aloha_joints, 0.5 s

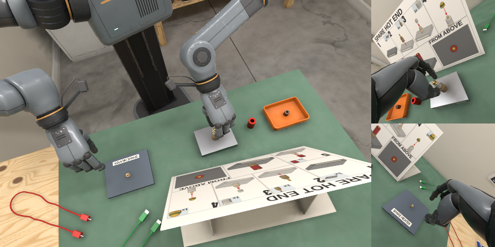R joints 83 113 -86 127 -106 48 -132, 482 -306 143, 5 -1 -100, 100 -9 5, 24, tips 17 18 123, 26 74 125, 6 44 75, -13 41 67. L joints 78 53 -87 121 41 -73 95, 561 25 84, 4 -1 -100, -100 1 -4, 12, tips 17 -26 124, 25 -67 124, 6 -44 74, -13 -40 67. Torso joints 624. Base. Camera 782 -133 653, -45 14 -88, 50 86 -11
[1.368, 0.934, -1.512, 2.106, 0.717, -1.278, 1.659, 0.13, 0.017, -0.026, 0.124, 0.025, -0.067, 0.124, 0.006, -0.044, 0.074, -0.013, -0.040, 0.067, 1.456, 1.966, -1.503, 2.212, -1.842, 0.846, -2.304, 0.25, 0.017, 0.018, 0.123, 0.026, 0.074, 0.125, 0.006, 0.044, 0.075, -0.013, 0.041, 0.067, 0.624, 0.000, 0.000, 0.000]

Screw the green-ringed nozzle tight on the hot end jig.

[1.390, 0.755, -1.487, 2.007, 0.805, -1.648, 2.033, 0.13, 0.017, -0.026, 0.124, 0.025, -0.067, 0.124, 0.006, -0.044, 0.075, -0.013, -0.040, 0.066, 1.455, 1.965, -1.504, 2.212, -1.846, 0.845, -2.301, 0.25, 0.017, 0.019, 0.123, 0.026, 0.074, 0.125, 0.006, 0.044, 0.075, -0.013, 0.041, 0.067, 0.625, 0.000, 0.000, 0.000]
